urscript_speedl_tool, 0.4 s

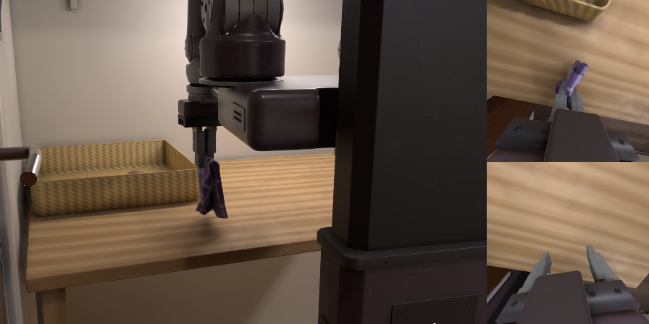R 250 249 1207, 0 100 1, 72 -1 69, 70. L -78 244 1052, -1 100 1, 92 1 39, 11. Base. Camera 379, 0 23 97, 100 -1 0

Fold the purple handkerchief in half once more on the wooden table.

speedl(in_tool([0.000, -0.001, 0.000, 0.00, 0.00, 0.00]), a=5) # right
rq_move(65) # right
speedl(in_tool([-0.001, 0.014, -0.005, 0.00, 0.00, 0.00]), a=5) # left
rq_move(239) # left
set_base([0.000, 0.000, 0.000])
